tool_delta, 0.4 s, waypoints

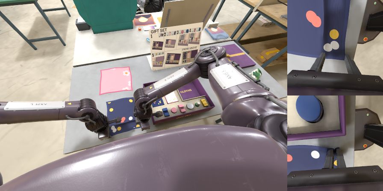R 0 679 183, 0 100 0, 24 0 -97, 7. L -208 672 134, -1 100 0, 24 0 -97, 53. Base. Head -14 60. Camera 692, 0 87 50, 100 0 0

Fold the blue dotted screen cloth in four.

R501499502500500500499 L501500505 B500500500
